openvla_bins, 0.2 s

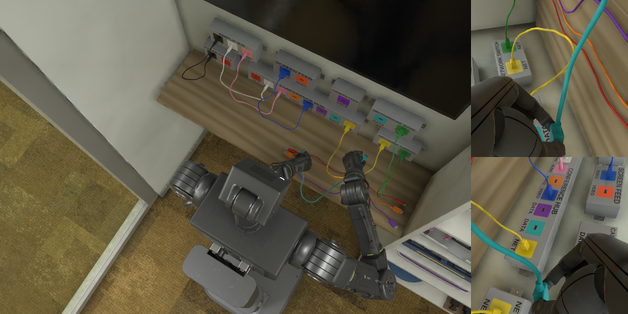R 427 8 1463, 71 -19 68, -53 -78 33, 5, tips 11 26 104, 13 50 106, 6 38 52, -9 35 47, -18 35 43. L 252 -4 1607, 15 -54 83, -99 -11 10, 3, tips 10 -28 104, 13 -52 106, 6 -37 53, -9 -36 47, -19 -36 42. Base. Camera 2504, -7 -34 -94

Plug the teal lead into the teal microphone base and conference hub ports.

136 104 118 125 116 104 0 128 128 128 128 128 128 128 128 128 128 128 128 128 128 128 156 102 131 125 135 151 0 128 128 128 128 128 128 128 128 128 128 128 128 128 128 128 128 128 128
